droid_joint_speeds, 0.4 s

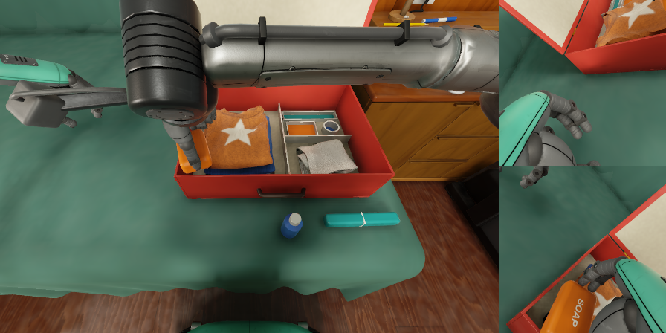R joints 122 16 -86 112 58 -85 79, 521 102 171, 0 0 -100, 95 30 0, 75, tips 15 3 125, 24 93 125, 6 93 125, -10 42 56, -22 42 51. L joints 85 75 -49 94 102 -68 -34, 618 359 148, 0 0 -100, -69 73 0, 34, tips 15 -23 125, 24 -71 125, 7 -72 126, -10 -40 66, -22 -39 59. Torso joints 21. Base. Head 0 27. Camera 295 0 435, 56 0 -83, 0 -100 0

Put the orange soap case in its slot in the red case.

[-0.11, 0.60, 0.11, 0.05, 0.24, 0.53, -1.03, 0.37, 0.000, 0.000, 0.000, 0.000, 0.000, 0.000, 0.000, 0.000, 0.000, 0.000, 0.000, 0.000, 0.000, 0.000, 0.000, 0.00, 0.00, 0.00, 0.00, 0.00, 0.00, 0.00, 0.65, 0.000, 0.000, 0.000, 0.000, 0.000, 0.000, 0.000, 0.000, 0.000, 0.000, 0.000, 0.000, 0.000, 0.000, 0.000, 0.000, 0.000, 0.000, 0.000, 0.00, 0.00]
